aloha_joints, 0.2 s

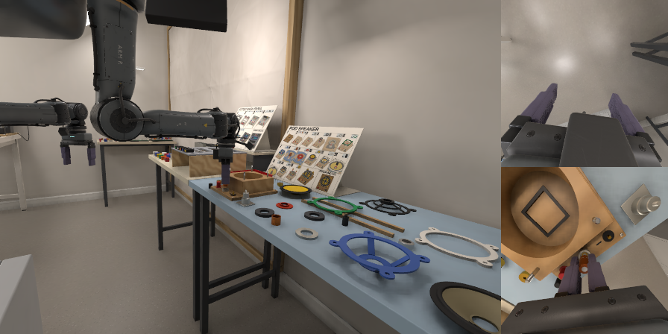R joints -4 -8 45 104 -25 -96 -115, 310 -451 854, -1 0 -100, -100 -8 1, 16. L joints 0 1 -11 99 4 -99 7, 428 180 874, 0 0 -100, 0 -100 0, 94. Torso joints 554. Camera -510 -545 1055, 98 0 -18, 1 -100 4
[0.004, 0.010, -0.192, 1.723, 0.070, -1.725, 0.123, 1.00, -0.075, -0.132, 0.777, 1.816, -0.444, -1.684, -1.999, 0.18, 0.554]

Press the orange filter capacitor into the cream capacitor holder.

[0.005, 0.010, -0.192, 1.723, 0.070, -1.726, 0.123, 1.00, -0.076, -0.131, 0.776, 1.814, -0.444, -1.682, -1.997, 0.00, 0.554]
